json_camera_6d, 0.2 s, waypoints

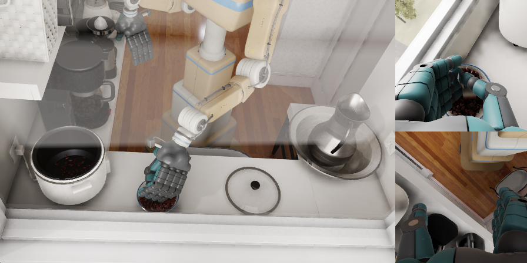R -312 -396 1760, -12 64 76, 69 61 -40, 156, tips 0 -96 181, 43 93 184, 14 93 184, -14 93 184, -43 93 184. L -147 193 1219, -50 87 5, -58 -37 72, 0, tips 0 11 177, 43 -8 183, 14 -8 183, -14 -8 183, -43 -8 183. Camera 1166, 12 -64 -76
{"right": {"position": [-0.312, -0.396, 1.760], "rotation": [0.716, -0.478, 0.509, 0.688, 0.606, -0.399], "gripper": 0.156, "thumb": [0.000, -0.096, 0.181], "index": [0.043, 0.093, 0.184], "middle": [0.014, 0.093, 0.184], "ring": [-0.014, 0.093, 0.184], "little": [-0.043, 0.093, 0.184]}, "left": {"position": [-0.147, 0.193, 1.219], "rotation": [-0.642, -0.333, -0.691, -0.583, -0.374, 0.722], "gripper": 0.000, "thumb": [0.000, 0.011, 0.177], "index": [0.043, -0.008, 0.183], "middle": [0.014, -0.008, 0.183], "ring": [-0.014, -0.008, 0.183], "little": [-0.043, -0.008, 0.183]}}

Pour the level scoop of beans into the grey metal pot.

{"right": {"position": [-0.312, -0.396, 1.760], "rotation": [0.716, -0.478, 0.509, 0.688, 0.605, -0.400], "gripper": 0.156, "thumb": [0.000, -0.096, 0.181], "index": [0.043, 0.093, 0.184], "middle": [0.014, 0.093, 0.184], "ring": [-0.014, 0.093, 0.184], "little": [-0.043, 0.093, 0.184]}, "left": {"position": [-0.147, 0.194, 1.220], "rotation": [-0.668, -0.349, -0.657, -0.574, -0.320, 0.753], "gripper": 0.000, "thumb": [0.000, -0.005, 0.169], "index": [0.043, 0.000, 0.179], "middle": [0.014, 0.002, 0.179], "ring": [-0.014, 0.001, 0.179], "little": [-0.043, 0.000, 0.179]}}
